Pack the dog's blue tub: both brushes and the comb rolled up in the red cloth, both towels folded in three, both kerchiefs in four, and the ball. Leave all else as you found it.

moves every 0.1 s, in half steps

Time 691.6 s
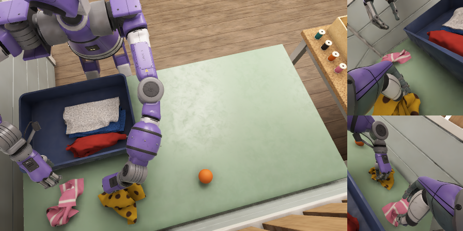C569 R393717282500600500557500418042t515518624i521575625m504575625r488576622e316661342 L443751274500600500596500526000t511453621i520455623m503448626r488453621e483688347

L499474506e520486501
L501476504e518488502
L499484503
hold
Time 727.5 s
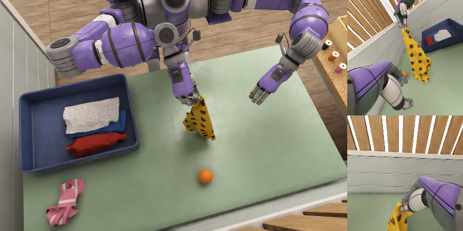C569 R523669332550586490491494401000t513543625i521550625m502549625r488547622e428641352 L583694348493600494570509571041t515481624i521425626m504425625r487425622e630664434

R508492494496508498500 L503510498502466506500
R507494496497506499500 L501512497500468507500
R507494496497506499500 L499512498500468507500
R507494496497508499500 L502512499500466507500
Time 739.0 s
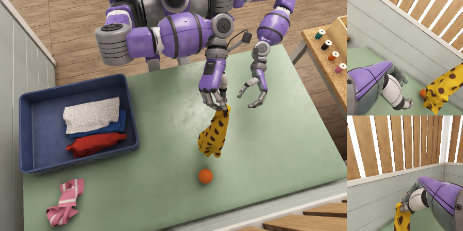C569 R540657318537574444437475426000t514542626i521550625m502548626r488547622e465627352 L579717352430538439435501576041t515481624i521425626m504425625r487425622e627676463

hold
hold
hold
hold
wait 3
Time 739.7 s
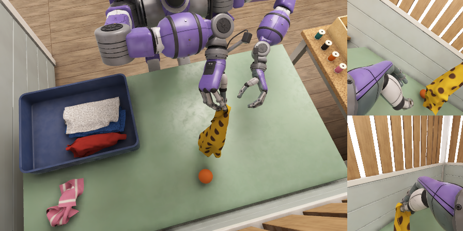C569 R540657319537574444437475426000t514542626i521550625m502548626r488547622e465627352 L579717352430538439435501576041t515481624i521425626m504425625r487425622e627676463

hold
hold
hold
hold
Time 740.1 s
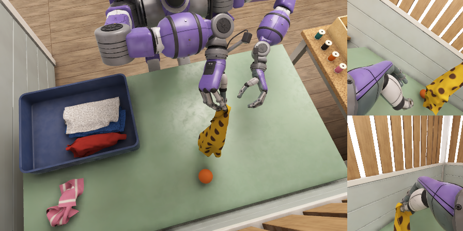C569 R540657318537574444437475426000t514542626i521550625m502548626r488547622e465627352 L579717352430538439435501576041t515481624i521425626m504425625r487425622e627676463

hold
hold
hold
hold
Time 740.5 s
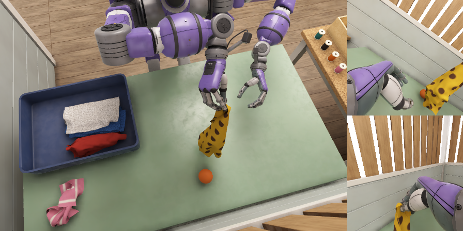C569 R540657319537574444437475426000t514542626i521550625m502548626r488547622e465627352 L579717352430538439435501576041t515481624i521425626m504425625r487425622e627676463

hold
hold
hold
hold
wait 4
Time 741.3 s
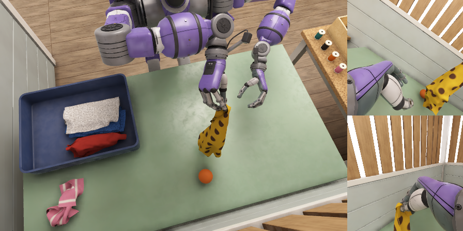C569 R540657318537574444437475426000t514542626i521550625m502548626r488547622e465627352 L579717352430538439435501576041t515481624i521425626m504425625r487425622e627676463

hold
hold
hold
hold
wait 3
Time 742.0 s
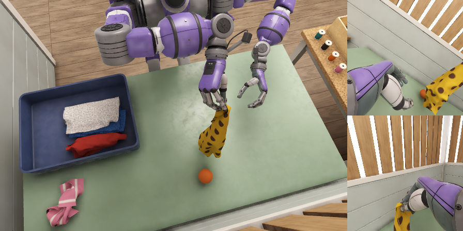C569 R540657319537574444437475426000t514542626i521550625m502548626r488547622e465627352 L579717352430538439435501576041t515481624i521425626m504425625r487425622e627676463

hold
hold
hold
hold
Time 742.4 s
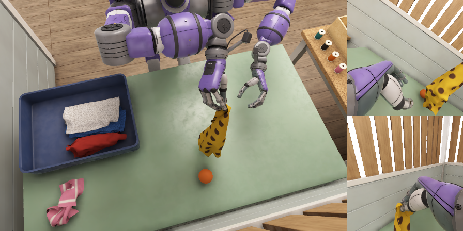C569 R540657319537574444437475426000t514542626i521550625m502548626r488547622e465627352 L579717352430538439435501576041t515481624i521425626m504425625r487425622e627676463

hold
hold
hold
hold
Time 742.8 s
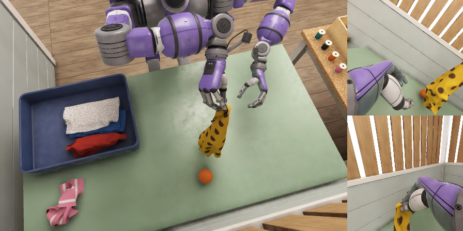C569 R540657318537574444437475426000t514542626i521550625m502548626r488547622e465627352 L579717352430538439435501576041t515481624i521425626m504425625r487425622e627676463

hold
hold
hold
hold
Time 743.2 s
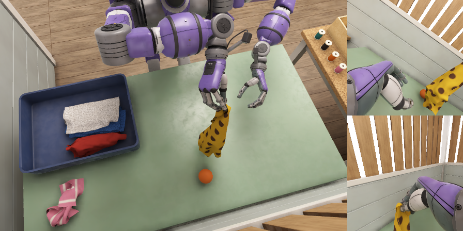C569 R540657319537574444437475426000t514542626i521550625m502548626r488547622e465627352 L579717352430538439435501576041t515481624i521425626m504425625r487425622e627676463

hold
hold
hold
hold
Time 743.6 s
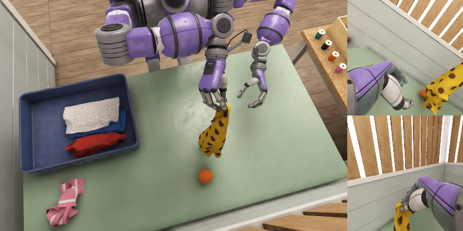C569 R540657318537574444437475426000t514542626i521550625m502548626r488547622e465627352 L579717352430538439435501576041t515481624i521425626m504425625r487425622e627676463

R496500498506494508500
R492498496511488517500
R491498494515486519500
R491498494513486520500
